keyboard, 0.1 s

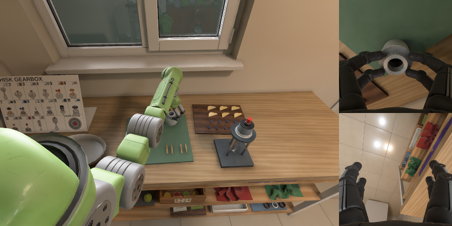R 581 524 107, 0 100 0, -38 0 93, 126, tips 18 -74 147, 18 74 147, -18 74 147, -18 -74 147. L 11 652 613, 0 100 0, -80 0 59, 40, tips 19 29 130, 18 -28 131, -18 -28 131, -18 28 131. Base. Head 28 46. Camera 710, 0 72 70, 100 0 0

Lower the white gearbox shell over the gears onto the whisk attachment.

L> x3 thumb 0 -3 0 index 0 2 0 middle 0 2 0 ring 0 -2 0
